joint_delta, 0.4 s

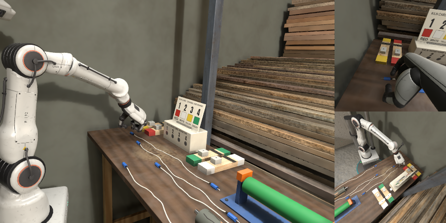R joints -38 2 112 -8 37 37, 496 402 37, -18 43 -89, 98 2 -19, 19, tips 24 38 155, 24 95 157, 9 62 105, -14 57 94, -31 55 84. Torso joints 318. Base. Camera 266 -809 443, 33 91 -24, 94 -33 5

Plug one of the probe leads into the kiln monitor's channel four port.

R539484557790396096501t500500500i500500500m500500500r500500501l501501500
